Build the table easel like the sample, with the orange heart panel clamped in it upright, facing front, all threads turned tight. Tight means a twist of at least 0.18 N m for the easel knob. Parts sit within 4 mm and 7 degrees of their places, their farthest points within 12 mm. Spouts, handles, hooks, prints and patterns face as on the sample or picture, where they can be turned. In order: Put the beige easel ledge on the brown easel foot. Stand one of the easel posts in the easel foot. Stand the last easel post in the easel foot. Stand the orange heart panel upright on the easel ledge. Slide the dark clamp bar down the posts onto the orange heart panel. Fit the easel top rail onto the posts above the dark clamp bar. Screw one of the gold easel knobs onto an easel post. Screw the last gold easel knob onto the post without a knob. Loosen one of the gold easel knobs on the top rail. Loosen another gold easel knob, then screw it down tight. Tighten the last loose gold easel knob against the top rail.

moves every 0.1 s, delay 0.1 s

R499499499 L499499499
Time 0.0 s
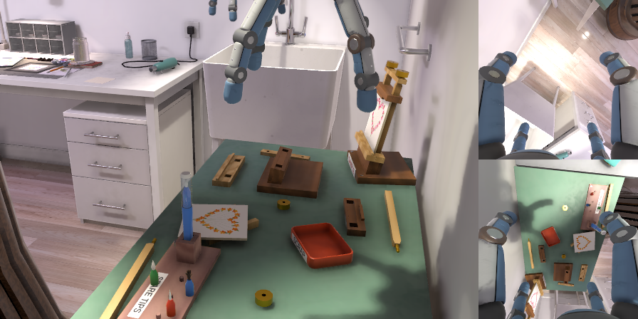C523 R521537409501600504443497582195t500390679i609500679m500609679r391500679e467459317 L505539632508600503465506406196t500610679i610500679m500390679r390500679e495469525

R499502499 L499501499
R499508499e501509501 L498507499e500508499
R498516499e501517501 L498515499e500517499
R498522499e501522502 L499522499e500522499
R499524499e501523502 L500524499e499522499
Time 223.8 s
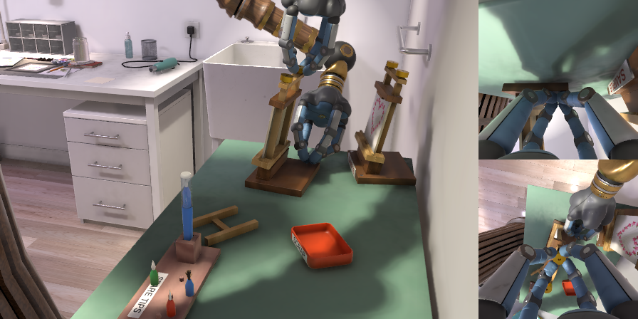C523 R532554507484598507565516426018t500483679i520497679m505520679r482504678e486486415 L542607509470567432584552514005t500508675i510496676m499484679r485500678e473505551

R499500500499505500500
R499500500497516501500
R499500499496522502500
R499500499498515501500t501513493i482512490m486480489r512488493
Rt501513492
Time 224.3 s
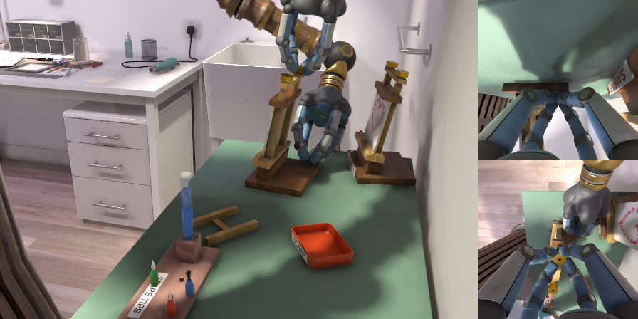C523 R532554508484598507549514414018t500483679i519496679m507521679r482505678e485487416 L542607509470567432584552514005t500508675i510496676m499484679r485500678e473505551

Rt501513492
Rt501513492
Rt501509495i488504494m493486493r508496495
Rt500502499i497502499m498497499r502498499
Rt500499500i501501500m499501500r499499500
Rt500499500i501501500m498502500r498498501
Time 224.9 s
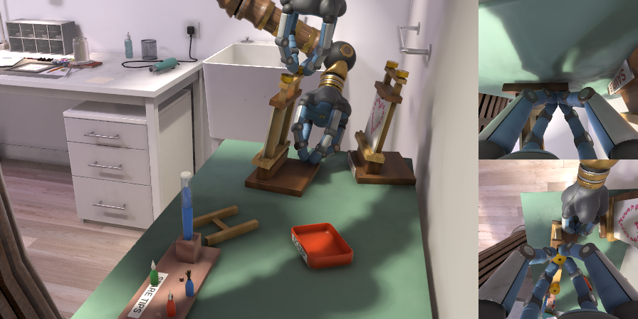C523 R532554508484599507548514413020t500482679i520494679m509521679r482507677e485487415 L542607509470567432584552514005t500508675i510496676m499484679r485500678e473505551

Rt500498500i502502500m498502500r498498500
Rt500498500i503502500m498503500r497498500
Rt500492500i508503500m496507500r492496500
Rt500488500i515505500m495513500r485495501
Ri515505500m494510500r489495501
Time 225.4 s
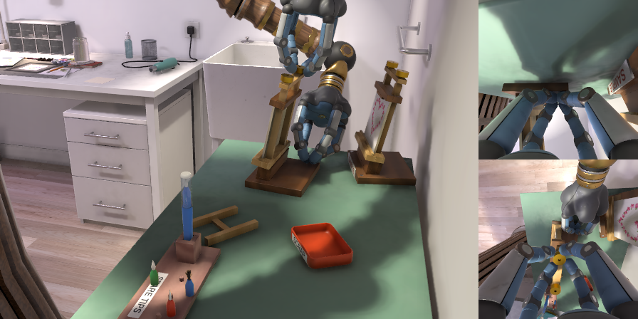C523 R532554508484599507547514413027t500478679i522495679m507525679r477505678e485487416 L542607509470567432584552514005t500508675i510496676m499484679r485500678e473505551

Ri507503500m496505500r494497501
hold
Ri498500500m499499500r500499500
R500497499
R501491499
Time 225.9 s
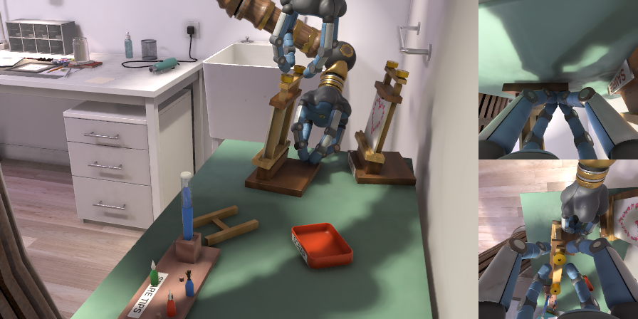C523 R532553508484599507547514413046t500468679i533500679m501533679r467500679e485487416 L542607509470567432584552514005t500508675i510496676m499484679r485500678e473505551

R501484498t500496500i503500500m499503500r497500500
R501479496t500493500i507500500m499507500r493500500
R498477493
R490477486t500496500e505499486
R483479480
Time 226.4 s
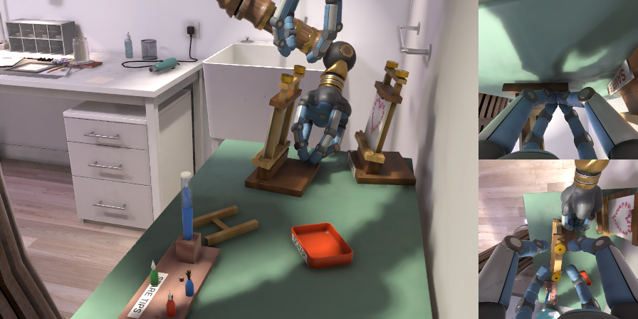C523 R531543505485599507547513413059t500461679i539500678m500539679r461500679e487486411 L542607509470567432584552514005t500508675i510496676m499484679r485500678e473505551

R481481478
R482484481
R487489487e502501489
R492493492e505495493
R496497496
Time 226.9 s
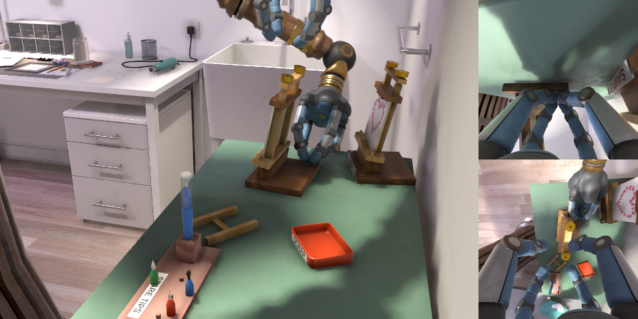C523 R524535496485599507547514413060t500460679i540500679m500540679r460500679e487489401 L541607509470567432584552514005t500508675i510496676m499484679r485500678e473505551

hold
hold
hold
L496502499
L496501499
L496498499
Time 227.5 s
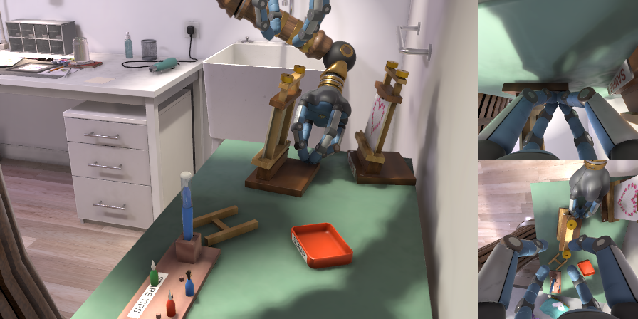C523 R524535496484599507547514413060t500460679i540500679m500540679r460500679e487489401 L541607509470567432584552514005t500508675i510496676m499484679r485500678e473505551

L497494499t500507504m501501499
L498489504t500510503i509503502m501496499r495500500
L500483510t500517502i516502502m500487500r487500501
L502478518t500519501i519501501m500481501r482500501
L503475523t500514500i516500501r485500501
